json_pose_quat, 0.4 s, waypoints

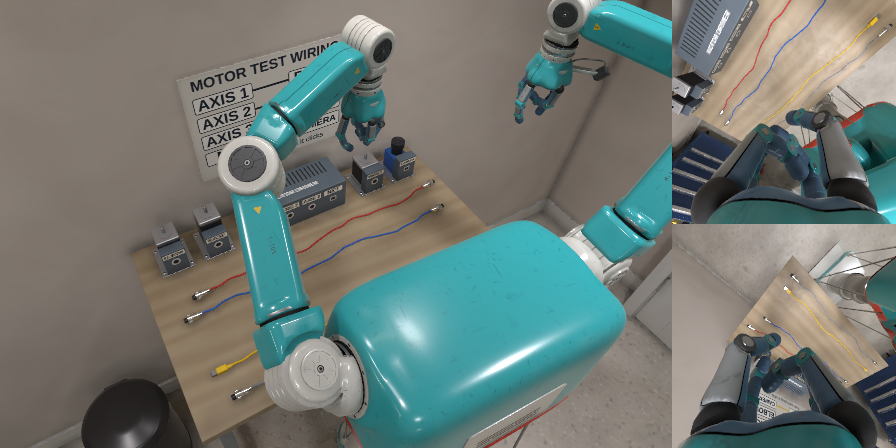R 313 -355 436, 0 0 -100, 0 100 0, 33, tips 0 -14 124, -19 0 88, 0 33 127, -32 0 127. L 417 -18 401, 0 0 -100, 0 -100 0, 22, tips 0 12 122, -17 0 77, 0 -23 124, 11 0 98. Base. Camera -238 379 1048, 57 -30 -76, -45 -89 2
{"right": {"position": [0.313, -0.355, 0.436], "rotation": [0.001, 0.000, -1.000, 0.000], "gripper": 0.033, "thumb": [0.000, -0.014, 0.124], "index": [-0.019, 0.000, 0.088], "middle": [0.000, 0.033, 0.127], "ring": [-0.032, 0.000, 0.127]}, "left": {"position": [0.417, -0.018, 0.401], "rotation": [0.000, -1.000, 0.000, 0.001], "gripper": 0.022, "thumb": [0.000, 0.012, 0.122], "index": [-0.017, 0.000, 0.077], "middle": [0.000, -0.023, 0.124], "ring": [0.011, 0.000, 0.098]}, "base": [0.000, 0.000, 0.000]}

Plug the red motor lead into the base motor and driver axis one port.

{"right": {"gripper": 0.024, "index": [-0.017, 0.000, 0.079], "middle": [0.000, 0.023, 0.123], "ring": [-0.008, 0.000, 0.119]}, "left": {"index": [-0.017, 0.000, 0.079], "ring": [0.016, 0.000, 0.093]}}
